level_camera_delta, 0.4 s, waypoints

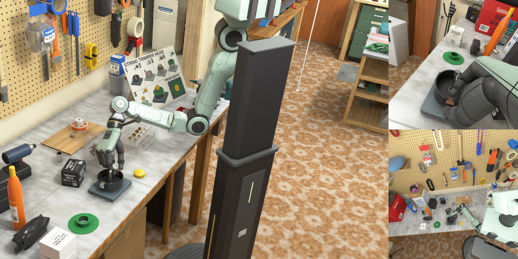R -211 1058 1452, 28 94 -21, -49 -5 -87, 13, tips 19 34 148, 21 79 150, 8 52 89, -13 49 79. Base. Camera 1128, 5 50 86, 100 -10 0

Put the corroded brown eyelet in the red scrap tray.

R499502498500500500495t500504500i500494500m500500500r500500500 B500500500
